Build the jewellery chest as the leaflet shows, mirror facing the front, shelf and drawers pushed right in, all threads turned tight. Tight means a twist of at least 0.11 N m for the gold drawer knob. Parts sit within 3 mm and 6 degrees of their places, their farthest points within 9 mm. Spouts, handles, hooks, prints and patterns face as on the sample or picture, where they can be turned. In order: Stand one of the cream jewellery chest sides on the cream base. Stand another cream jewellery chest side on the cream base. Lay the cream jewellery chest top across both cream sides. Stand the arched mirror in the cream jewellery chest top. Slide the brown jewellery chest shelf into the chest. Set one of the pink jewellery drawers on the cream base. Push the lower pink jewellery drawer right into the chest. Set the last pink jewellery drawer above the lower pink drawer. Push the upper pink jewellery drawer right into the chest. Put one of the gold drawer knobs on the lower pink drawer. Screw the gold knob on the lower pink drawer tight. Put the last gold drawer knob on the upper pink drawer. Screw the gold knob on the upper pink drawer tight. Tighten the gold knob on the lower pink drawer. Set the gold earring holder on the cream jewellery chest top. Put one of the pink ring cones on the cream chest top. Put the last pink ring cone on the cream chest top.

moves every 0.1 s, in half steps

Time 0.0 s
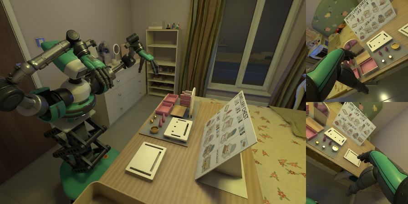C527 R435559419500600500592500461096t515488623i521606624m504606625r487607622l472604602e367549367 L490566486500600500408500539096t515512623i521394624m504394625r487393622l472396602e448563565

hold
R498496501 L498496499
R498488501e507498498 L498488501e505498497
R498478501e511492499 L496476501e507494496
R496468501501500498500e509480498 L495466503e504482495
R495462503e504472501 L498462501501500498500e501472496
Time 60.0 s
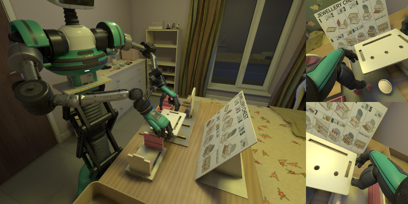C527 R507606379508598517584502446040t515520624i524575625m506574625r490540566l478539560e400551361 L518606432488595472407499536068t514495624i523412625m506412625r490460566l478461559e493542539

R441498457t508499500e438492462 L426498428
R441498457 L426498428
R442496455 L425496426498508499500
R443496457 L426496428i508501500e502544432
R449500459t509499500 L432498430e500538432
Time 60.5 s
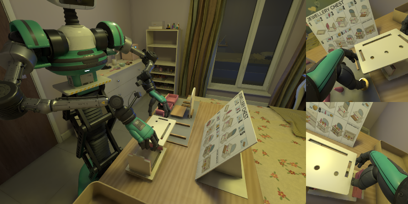C527 R491606364508598517584502446040t515520624i524575625m506574625r490540566l478539560e383548352 L502606417489595472407500536068t514495624i524412625m506412625r490460566l478461559e494554525

R455504461 L440502430e498536433
R467508462i502498499 L450506432e493532434
R478510467 L459510437
R489508478 L471508448i507501501
R494506490t509499501i502499500 L478506461
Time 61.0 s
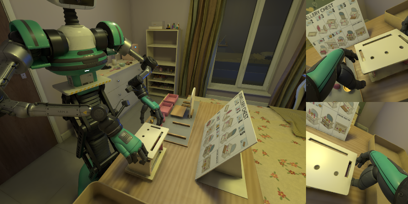C527 R482609351508598517584502446040t515519624i524574625m506574625r490540566l478539560e374546349 L493608404489595472407500536068t514495624i524411625m506412625r490460566l478461559e492561511

R501500504 L482502474
Ri502499501 Li508502500
hold
Rt509499500
hold
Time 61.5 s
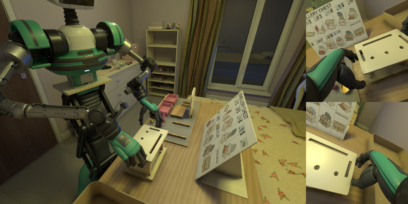C527 R481609349508598517584502446040t515519625i524574626m506574625r490540566l478539560e373546349 L492609402489595472407500536068t514495624i524412626m506412625r490460566l478461559e492562509

R507498519502496499500 L486500490497506503500
R509500521500492500500 L482504491495502505500
R509504521 L479510492
R509506521500494500500 L482512491495504503500i508501499
R507510521 L484512489
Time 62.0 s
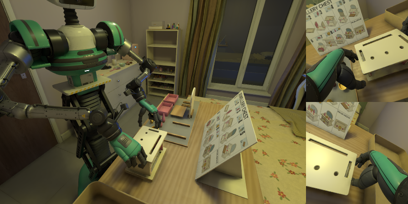C527 R482610349506599515585503448040t515519625i524574626m506574625r490540566l478539560e374546349 L491611402488595470405499533068t514495624i524412625m506412625r490460566l478461559e490563510

R507510519t509499500 L487510488i508501500
R507508519502496499500 L489508489
R507508521
R507506521 L491502489
hold
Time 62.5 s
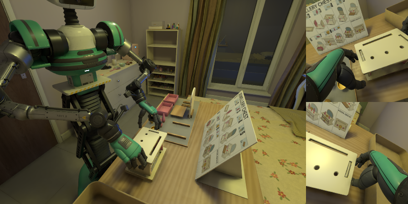C527 R482612349506599515586503448040t515519624i524574626m506574625r490540566l478539560e374547349 L491614402488595470405499532068t514495624i524412625m506412625r490460566l478461559e490564510

hold
Rt510500500 Li507501500
R507500521t510498499i502502499m500502500 Lt501502500i507499500m500498500
R505500518t510497500 L491498494
R505500514 L495498496498506501500t500502500i507499500
R501500504i502502500 L499498504500504500500i507499500
R499498496500500500500t509496500i502502501 L503496511500502500500
